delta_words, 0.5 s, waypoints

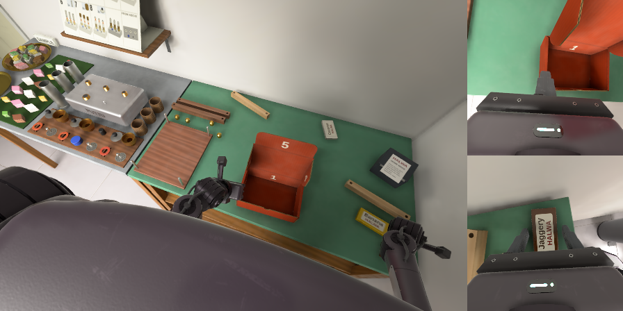R 579 810 75, 44 87 -22, -44 0 -90, 69. L 7 710 294, 35 83 45, 92 -22 -32, 0. Base. Camera 840, 0 86 51, 100 0 0

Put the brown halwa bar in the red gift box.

R down 14 near 1 tipaway 0 close 6 L right 0 tipaway 0 open 1 B500500500
